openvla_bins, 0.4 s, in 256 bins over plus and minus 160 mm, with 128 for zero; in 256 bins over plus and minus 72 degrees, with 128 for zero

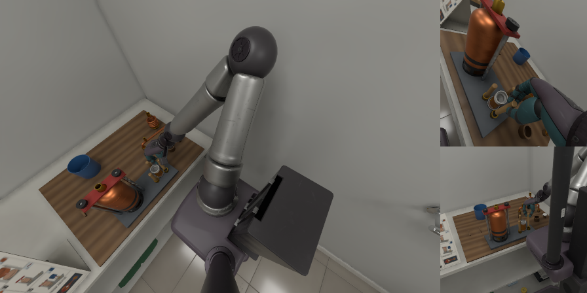R -285 66 709, -5 54 84, -100 -5 -2, 7, tips 16 36 125, 24 59 125, 6 58 125, -10 43 56, -22 42 51. Base. Camera 1548, 0 -51 -86

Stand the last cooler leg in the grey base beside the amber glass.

129 129 129 129 128 128 0 128 128 128 128 128 128 128 127 127 128 128 128 128 128 128 128 128 128
